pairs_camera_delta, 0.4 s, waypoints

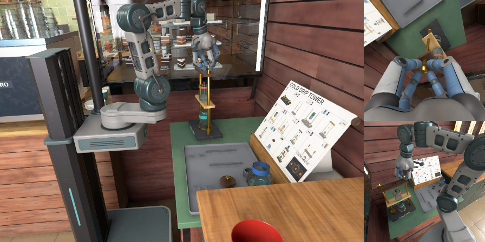R 124 -260 1176, 26 78 56, -34 -47 81, 23, tips 0 -21 158, 21 0 158, 0 21 158, -22 0 158. Camera 625, -4 -91 -41

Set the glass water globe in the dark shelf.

position x=-11 y=-19 z=-30 rotation rx=-0.4 ry=+3.8 rz=+3.3 grip=+44 thumb thumb_x=+0 thumb_y=-22 thumb_z=+0 index index_x=+23 index_y=+0 index_z=+0 middle middle_x=+0 middle_y=+23 middle_z=-1 ring ring_x=-21 ring_y=+0 ring_z=+0
